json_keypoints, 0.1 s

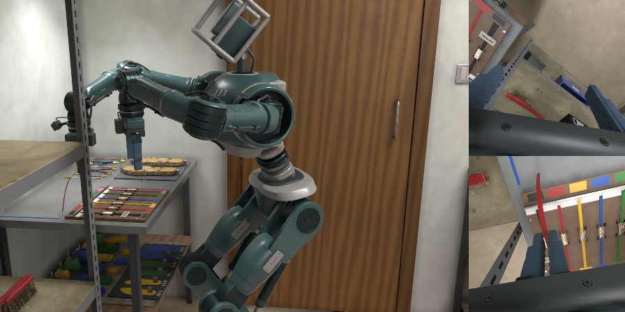R 529 -81 150, 1 0 -100, -44 -90 0, 7. L 401 162 230, 0 0 -100, 0 100 0, 110. Base. Camera 582 1465 582, -33 -91 -26, -94 34 0
{"right": {"points": [527.6, -81.2, 270.4, 534.6, -68.9, 150.4, 522.5, -93.5, 150.4]}, "left": {"points": [401.3, 161.8, 350.4, 401.2, 226.7, 230.4, 401.2, 96.7, 230.5]}, "base": [0.0, 0.0, 0.000]}

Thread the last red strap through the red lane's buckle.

{"right": {"points": [469.1, -61.2, 286.7, 475.1, -48.8, 166.7, 462.9, -73.3, 166.7]}, "left": {"points": [401.2, 161.7, 350.7, 401.2, 226.7, 230.7, 401.2, 96.7, 230.7]}, "base": [0.1, 0.1, 0.000]}
